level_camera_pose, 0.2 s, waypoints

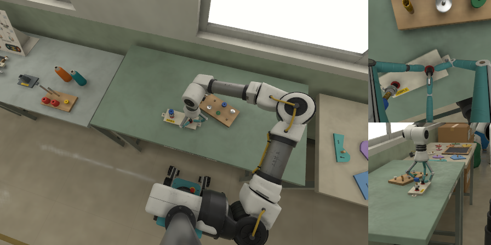R 35 899 351, 0 100 0, 29 0 -96, 26, tips 0 -20 167, 17 10 167, -17 10 167. Camera 1804, 0 93 36, 100 0 0
R509725338500600500529500404026t500500500i500500500m500500500

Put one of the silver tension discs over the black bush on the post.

R510715338500600500529500404030t500497500i503502500m497501500
